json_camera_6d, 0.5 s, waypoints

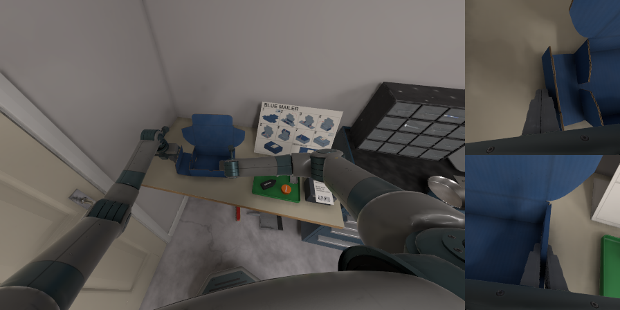R 7 50 950, 2 -2 100, 100 4 -2, 9. L -313 31 948, 10 40 91, 99 -2 -10, 0. Base. Head -12 50. Camera 794, 0 -64 -77
{"right": {"position": [0.007, 0.050, 0.950], "rotation": [0.039, -0.999, -0.018, 0.999, 0.039, -0.022], "gripper": 0.009}, "left": {"position": [-0.313, 0.031, 0.948], "rotation": [0.022, -0.915, 0.402, 0.995, -0.020, -0.099], "gripper": 0.000}, "base": [0.000, 0.000, 0.000], "head": [-0.209, 0.873]}

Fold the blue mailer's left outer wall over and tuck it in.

{"right": {"position": [0.009, 0.057, 0.957], "rotation": [0.036, -0.999, -0.009, 0.999, 0.036, -0.025], "gripper": 0.004}, "left": {"position": [-0.247, 0.014, 0.909], "rotation": [-0.104, -0.947, 0.304, 0.929, -0.202, -0.309], "gripper": 0.054}, "base": [0.000, 0.000, 0.000], "head": [-0.209, 0.873]}
